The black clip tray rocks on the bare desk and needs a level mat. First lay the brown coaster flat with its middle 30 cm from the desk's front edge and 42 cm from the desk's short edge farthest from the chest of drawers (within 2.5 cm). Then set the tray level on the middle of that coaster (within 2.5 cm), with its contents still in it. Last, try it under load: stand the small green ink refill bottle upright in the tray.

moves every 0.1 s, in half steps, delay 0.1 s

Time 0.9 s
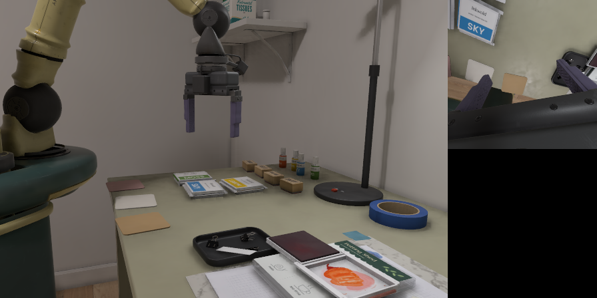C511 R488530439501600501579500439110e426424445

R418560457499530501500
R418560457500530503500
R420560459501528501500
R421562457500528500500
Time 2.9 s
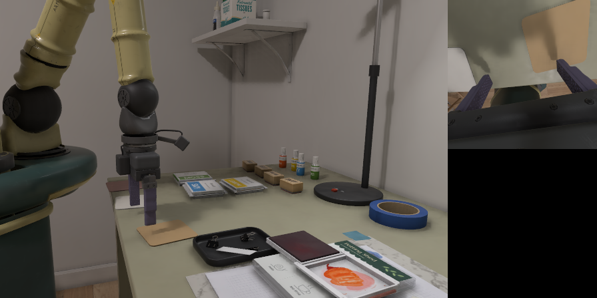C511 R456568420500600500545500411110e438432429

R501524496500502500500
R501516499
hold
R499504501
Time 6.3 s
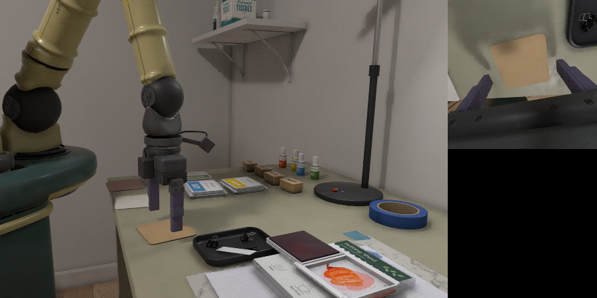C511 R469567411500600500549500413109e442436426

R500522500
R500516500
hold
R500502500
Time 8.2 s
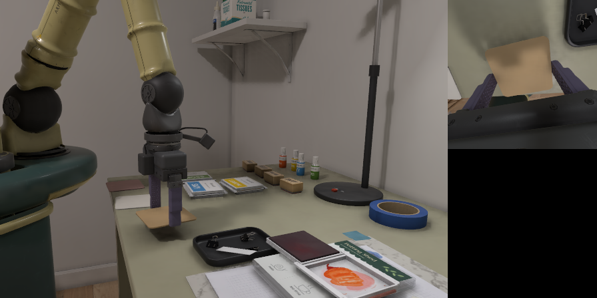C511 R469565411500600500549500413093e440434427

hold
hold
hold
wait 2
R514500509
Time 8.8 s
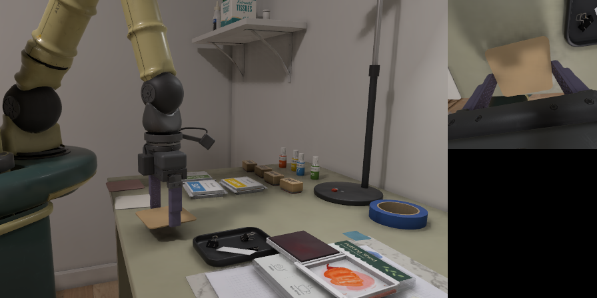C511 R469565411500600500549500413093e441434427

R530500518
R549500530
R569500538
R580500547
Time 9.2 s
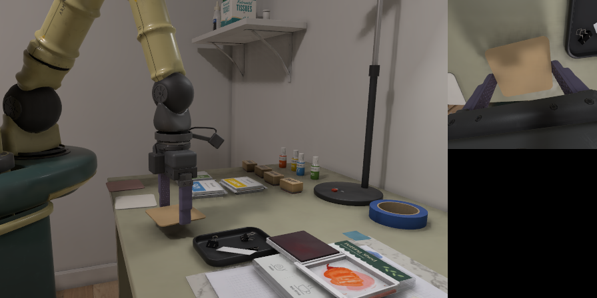C511 R475565415500600500549500413093e443436430

R586500550
R588500551
R589500550
R589502550
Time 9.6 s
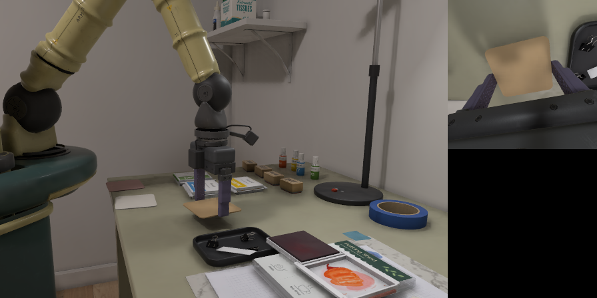C511 R495565427499600500549501413093e454442441

R585506548
R571518540
R554530531
R530532518
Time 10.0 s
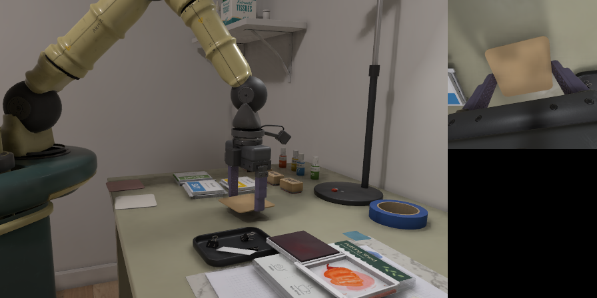C511 R512568437499600500549501413093e463450446

R510526507499500499500
R500514500
hold
hold
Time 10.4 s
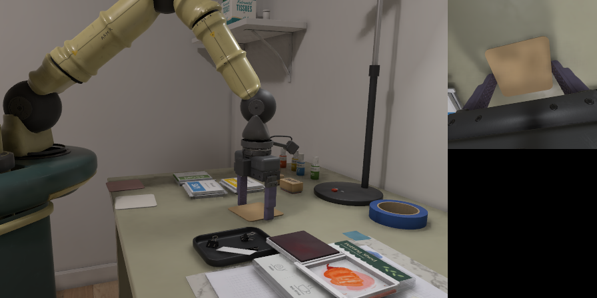C511 R514572439500600500550500413093e465453447

hold
hold
hold
R501498499
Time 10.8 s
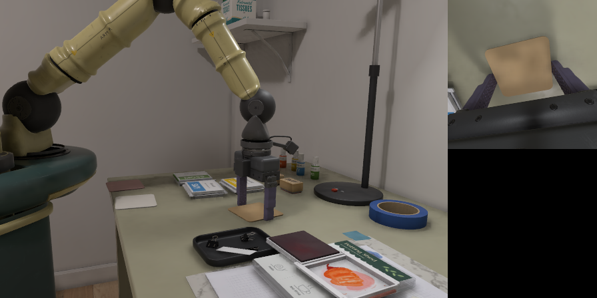C511 R514572439500600500550500413093e465453447

R501498496
hold
hold
hold
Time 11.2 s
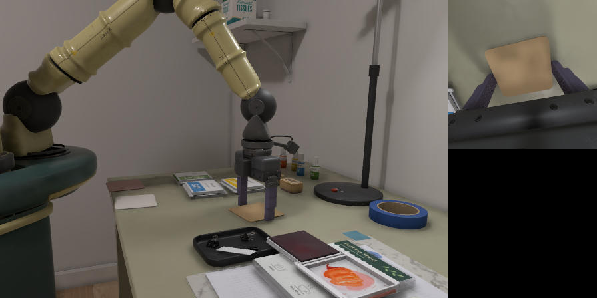C511 R515572438500600500549500413093e465453447

R500500500500500500515
hold
hold
hold
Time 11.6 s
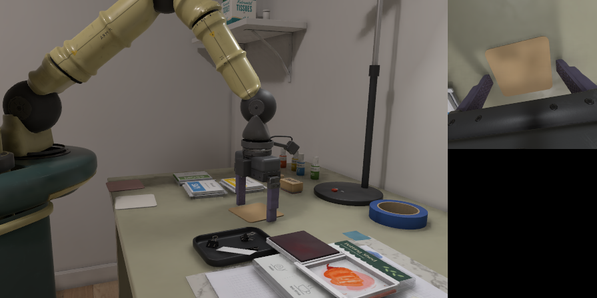C511 R515572438500600500549500413108e465453447

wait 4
R499500501
hold
hold
hold
R497486497
R494470491500500500495
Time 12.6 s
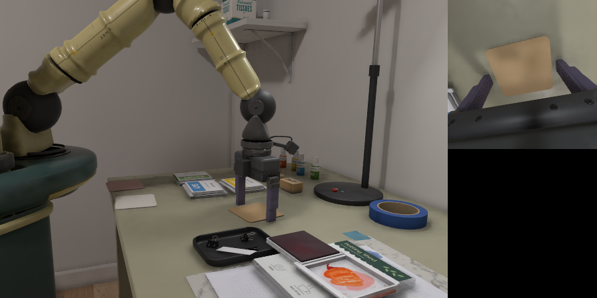C511 R514572439500600500549500413108e465453447

R489452477500502500500
R480444460500506500474
R469454438500506500500
R459474422501506501469
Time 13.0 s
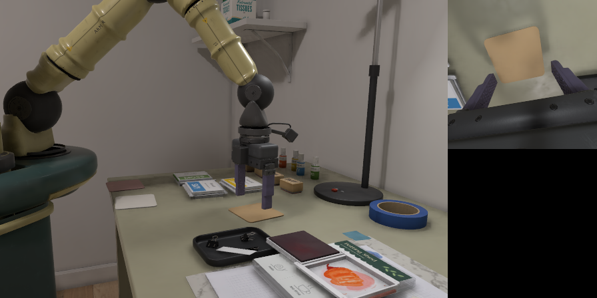C511 R512563434500600500548500412082e460447445

R456490414501506501500
R456498416500506500469
R459502419500506500500
R463506429500506500492
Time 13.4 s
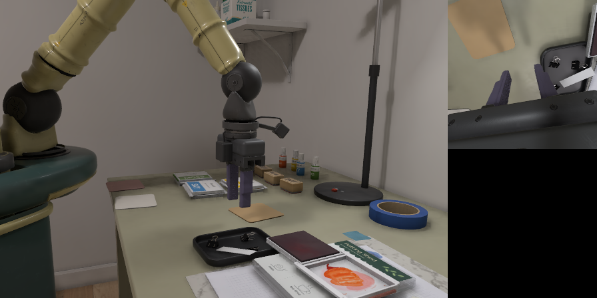C511 R503560416500600500544500410030e454443435

R475512449
R485516470500502500500
R493512487
R497504494
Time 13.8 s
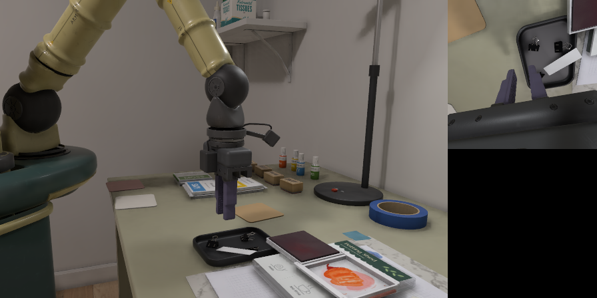C511 R498562404500600501541500409022e453443427

hold
hold
R500508500
R501518501
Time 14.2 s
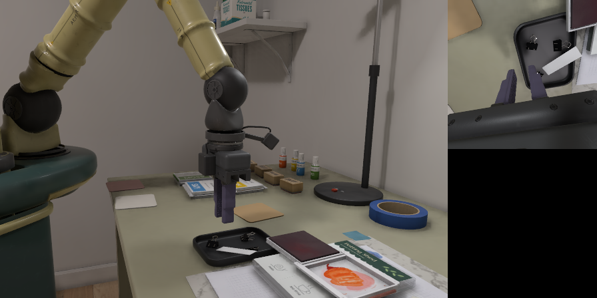C511 R497563404500600501541500409022e453444427

R501528501
R499532501
R499528501
R500518500
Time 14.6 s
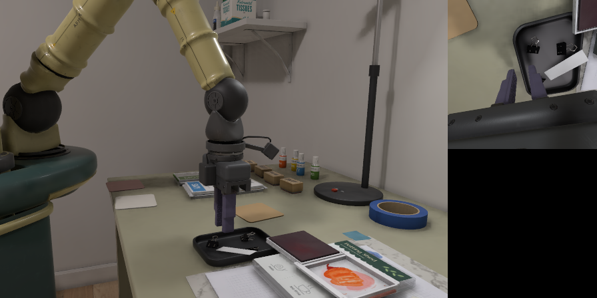C511 R497568404500600500541500409022e456447426

R500508500
R500502500
hold
R500500500500502500478
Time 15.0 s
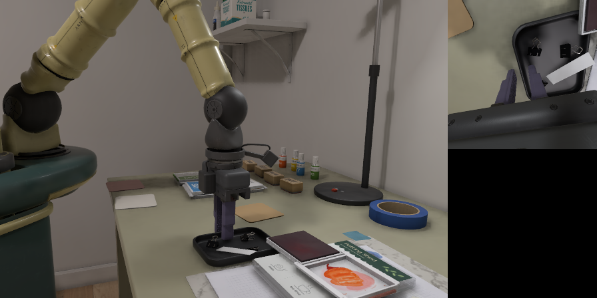C511 R497571404500600500541500409022e457448425

hold
hold
hold
R499498501
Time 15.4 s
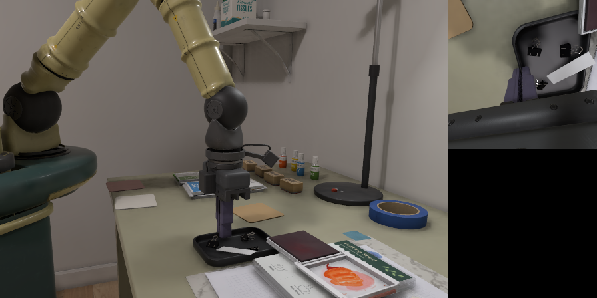C511 R497571404500600500540500408004e457448425

R496498510
R491498520
R486498537
R483494548
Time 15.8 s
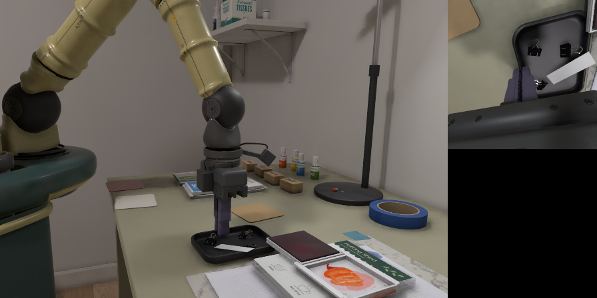C511 R496571407500600500540500408004e457447426

R493482549
R503472545
R508472534
R508478520
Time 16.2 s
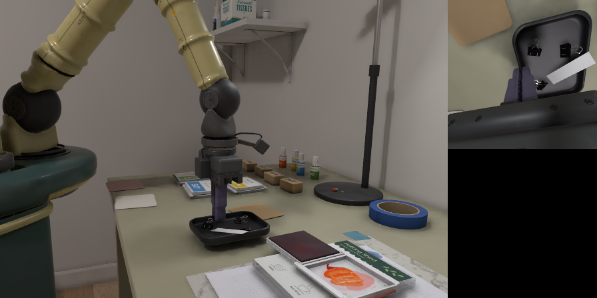C511 R495567417500600500540500408004e454443433

R506488509
hold
hold
hold
R504498510
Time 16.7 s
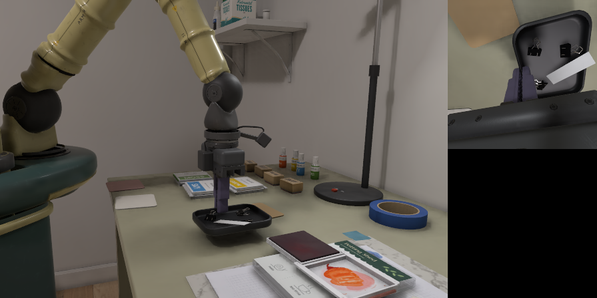C511 R496565419500600501540501408004e453442436

R510498524
R520500542
R528500554
R534500565
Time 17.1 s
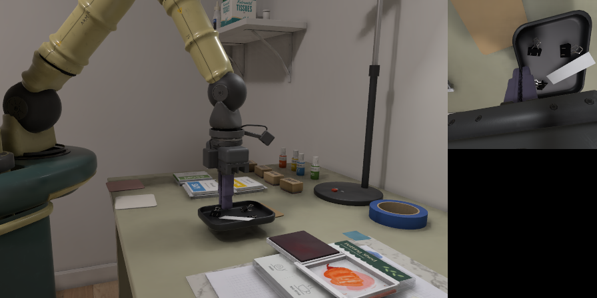C511 R499565426500600501540501408004e454442439

R535500572
R535502575
R535504572499498499500
R528514559
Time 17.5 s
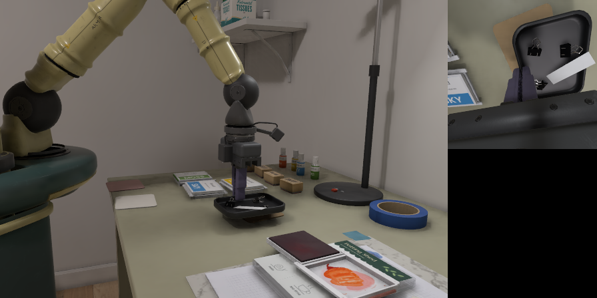C511 R506565441500600500540500408004e457445449

R518522541500500500500
R511522520
R504518507
R501510501
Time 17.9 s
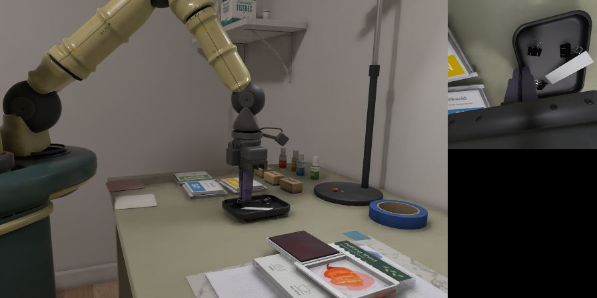C511 R510570449500600500540500409004e461449455

hold
hold
hold
R500498500500500500516
hold
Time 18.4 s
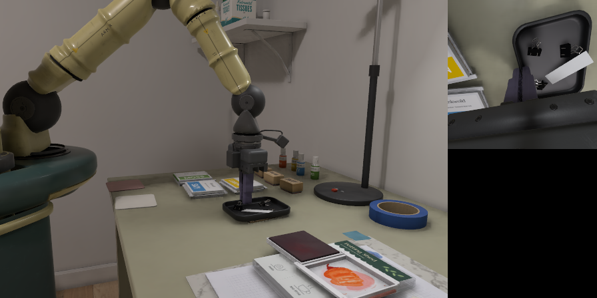C511 R510570449500600500540500409004e462449455

hold
hold
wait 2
R500486500
R503466503
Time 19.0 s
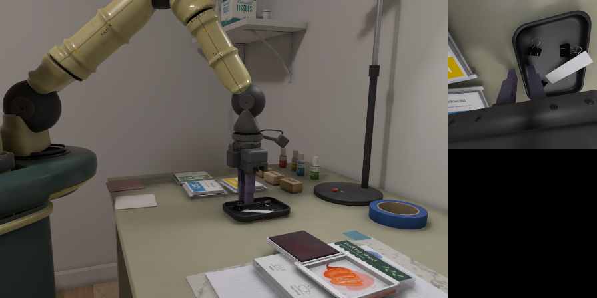C511 R510570449500600500540500409020e461449455

R507440510500500497500
R516424516503500494500
R531422531504500490500
R545430548504500487505
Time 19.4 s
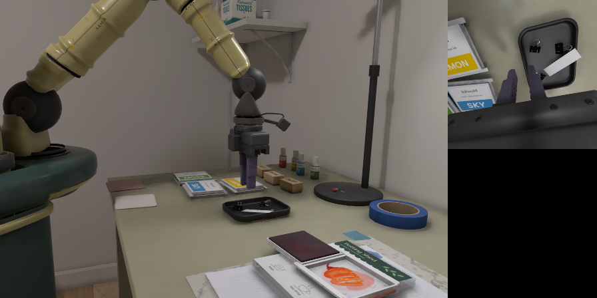C511 R513556452503600502540500409020e454442456

R558452564506500486500
R568474574506500486507
R573490579506500486500
R572496581507500484505
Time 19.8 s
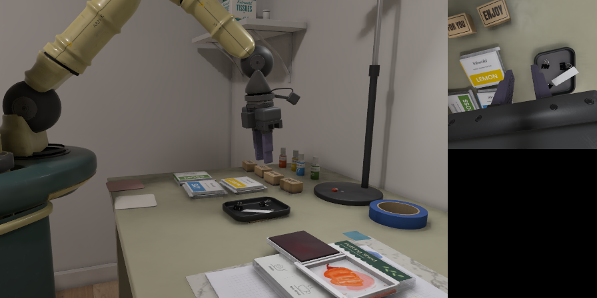C511 R523548464512599505540500408030e454442460

R572498581507500484500
R572500578507500484505
R572500578507500484500
R572498578507500484500
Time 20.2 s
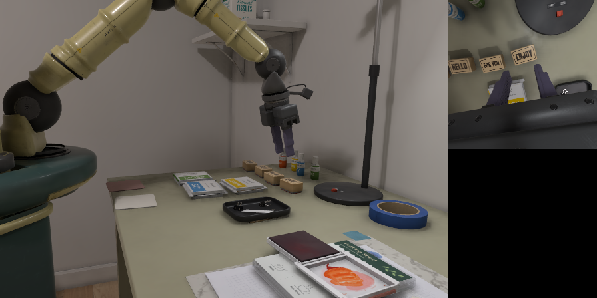C511 R539547482522597510540500408040e459449467

R573498577506500483500
R572500575506500483500
R569504572507500484500
R563506564507500487500
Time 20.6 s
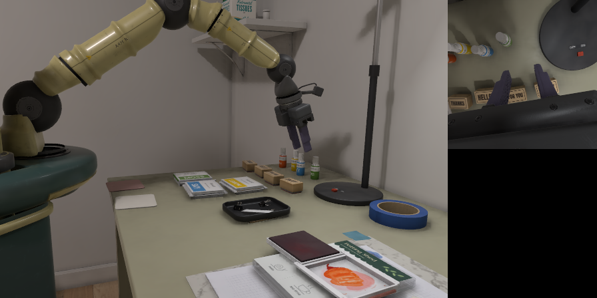C511 R554547499533593514540500408040e465459475

R548510545503500492500
R530514527501500496500
R513510513
hold
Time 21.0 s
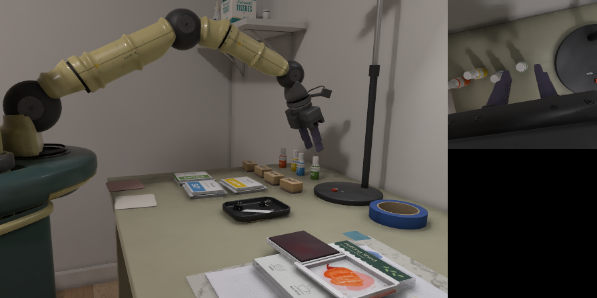C511 R564549510538591517540500408040e470470480

hold
hold
R501510501
R503522503
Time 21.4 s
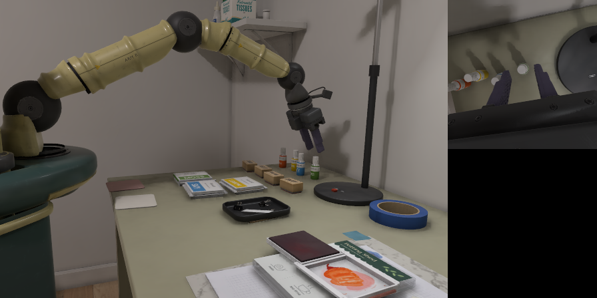C511 R565550510539591517540500408040e471471480

R506534506
R507536507
R507532504
R506522503
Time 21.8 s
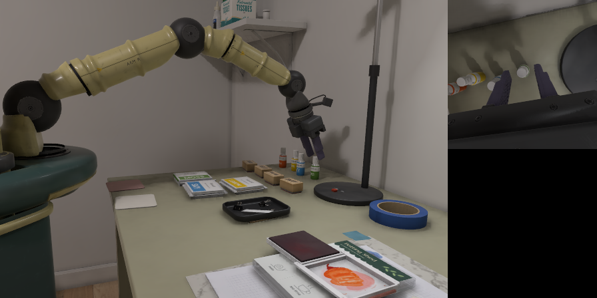C511 R566556511538591517540500408040e473475481

hold
hold
R500500500500500500472
R501500499
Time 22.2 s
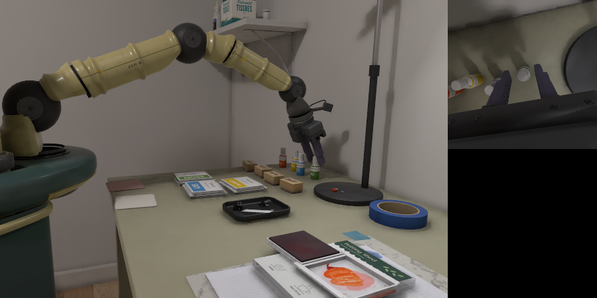C511 R566559512538591517541500409040e473477481

hold
hold
R500498500
R500488500500500500494
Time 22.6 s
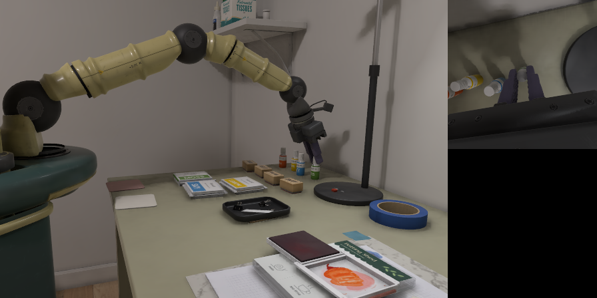C511 R567559512538591517540500409016e474477481

R499474501
R499456501
R500448500
R499454499
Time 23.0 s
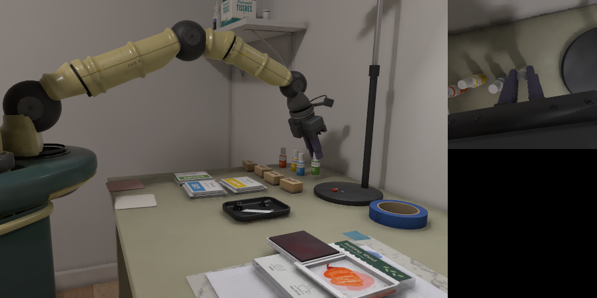C511 R567552512539591517540500409016e472474481

R499466499
R500482500
hold
R500500500
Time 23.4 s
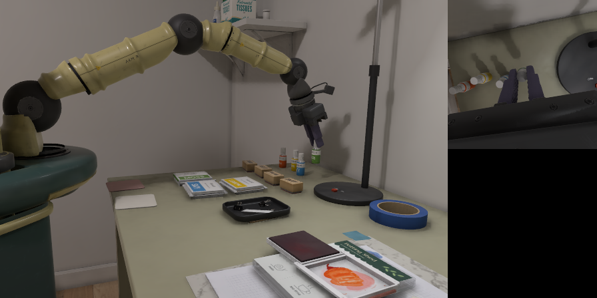C511 R566546512538591517540500409016e471472480

hold
R497498497
R489500486500502500500
R477500469500504500500
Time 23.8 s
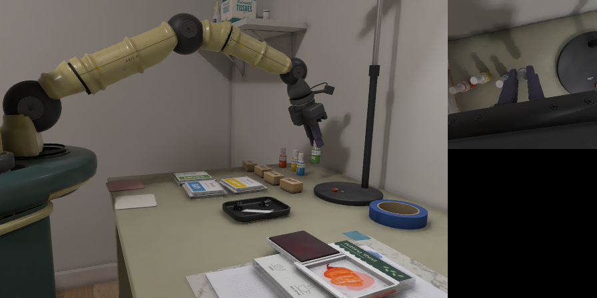C511 R566547511538591517540500408016e471470480

R459498448500506500500
R444498429500508500500
R435496418500510500500
R432498412500512500500
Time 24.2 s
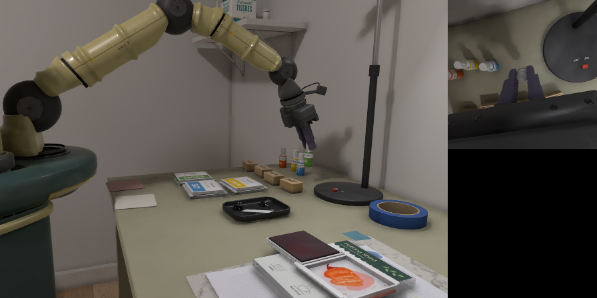C511 R557546499540590515536500407016e466460476

R431498411499512501500
R432500412500510503500
R432500412500512503500
R431500414500512500500
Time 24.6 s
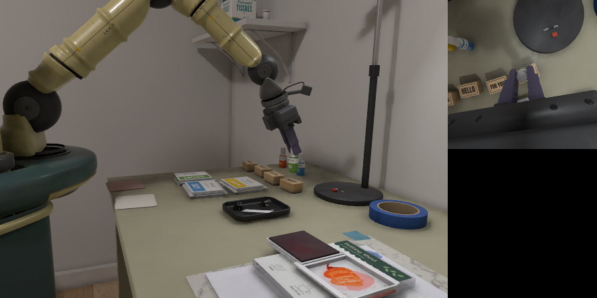C511 R541546477541591511526500403016e455444463

R431498414500510500500
R431498411499510501500
R431500411500512503500
R432502415501512501500
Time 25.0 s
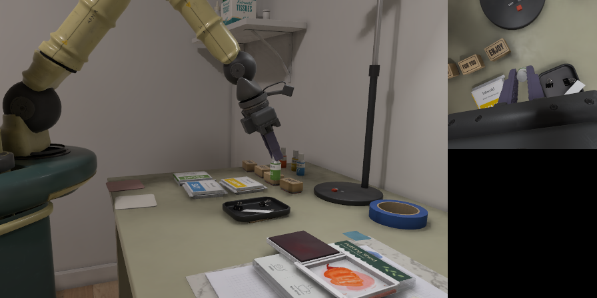C511 R526546458541591508518500402016e447436451

R437510419500508500500
R445522428500506500500
R463530452
R482532479
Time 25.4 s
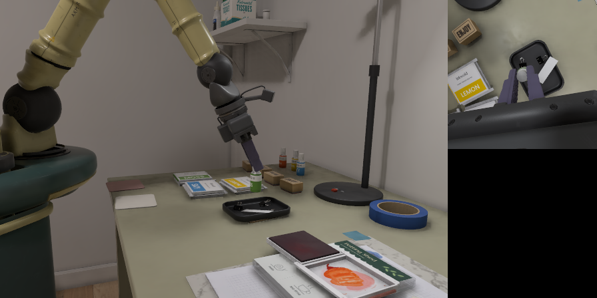C511 R515549443542591506513500401016e443434441

R494522494
hold
R500500500
hold
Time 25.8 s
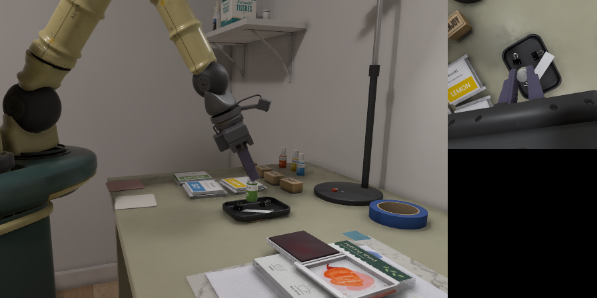C511 R514553442542591506513500401016e445435437

hold
hold
R500502500
R500506500
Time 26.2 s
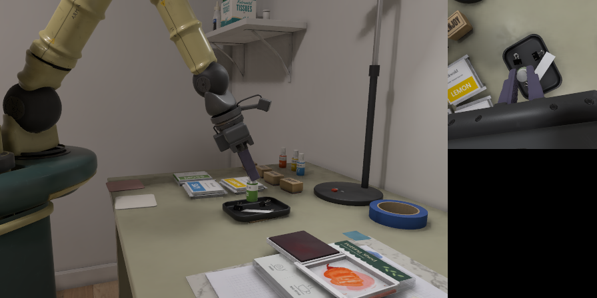C511 R514554442542591506513500401016e445435437

R499508499
R500510500
R500510503
R501510501
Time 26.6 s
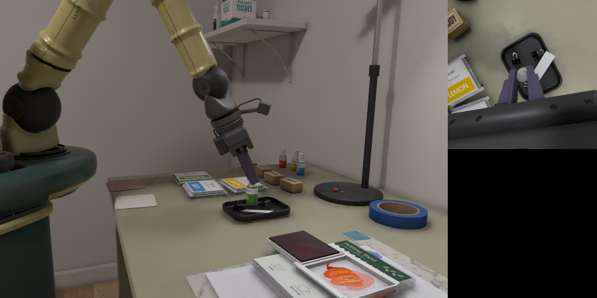C511 R514555442542591506513500401016e446436436

R500510500
R500510500
R499510499
R499510499
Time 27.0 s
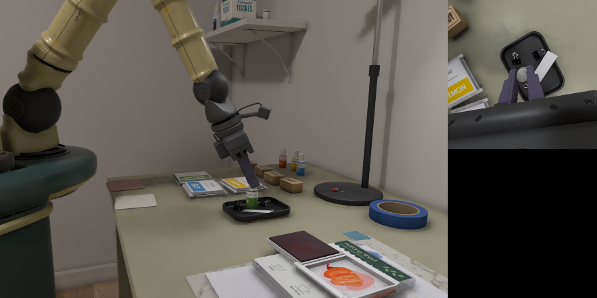C511 R514558442542591506513500401016e448438435

R499500499
hold
hold
R500500500
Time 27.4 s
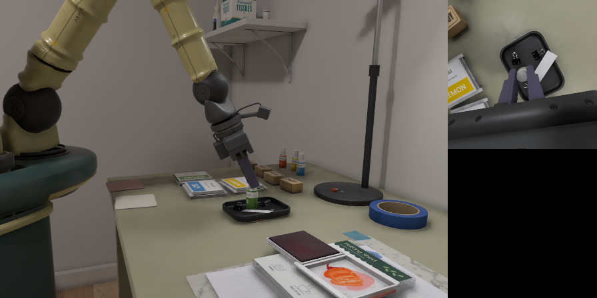C511 R514557442542591506513500401016e448438435

hold
hold
R500500500500500500524
hold
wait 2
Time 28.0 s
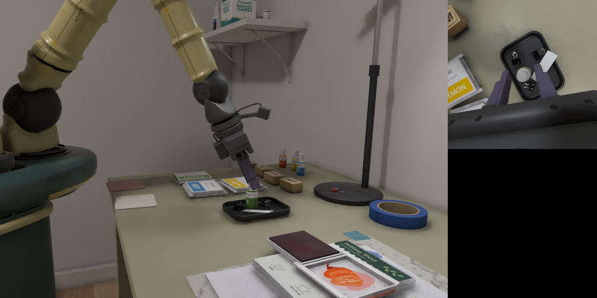C511 R514558442542591506513500401040e448438435

R499492499
R493480499
R486460497
R480436497
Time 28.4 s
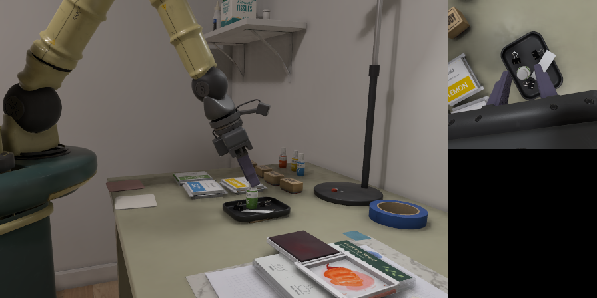C511 R513555442542591506513500401040e446436436

R479418496
R480412497
R484424499
R490444499
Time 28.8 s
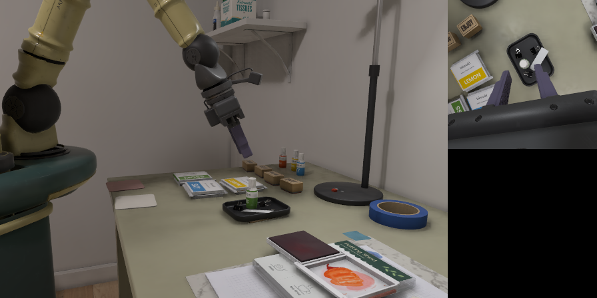C511 R509537442542590506513500401040e432428440

R494468497
R499486499
hold
hold
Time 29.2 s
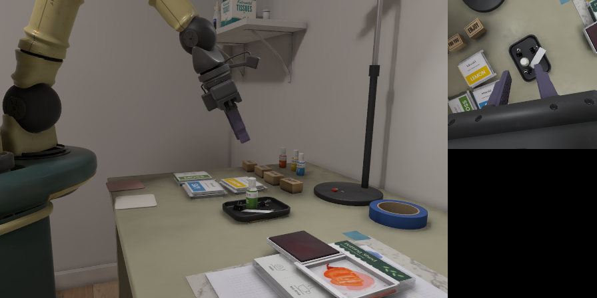C511 R508531441542591506513500401040e426425442

hold
hold
hold
hold
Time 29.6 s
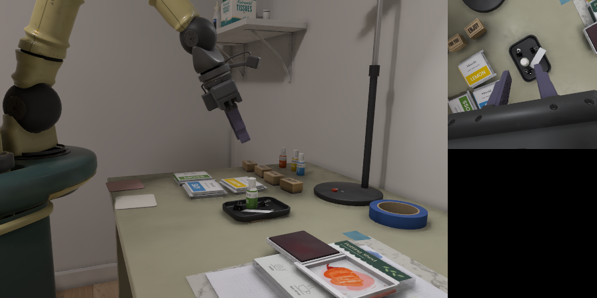C511 R508531441542591506513500401040e426425442

R500500500
hold
hold
hold
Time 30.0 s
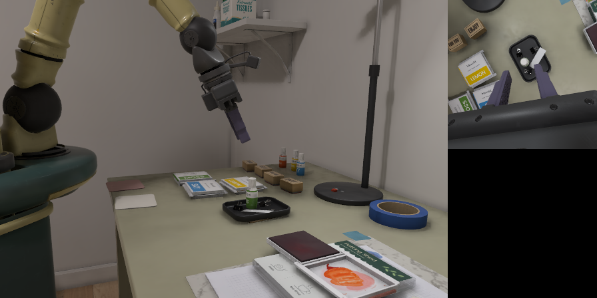C511 R508531441542591506513500401040e426425442

done
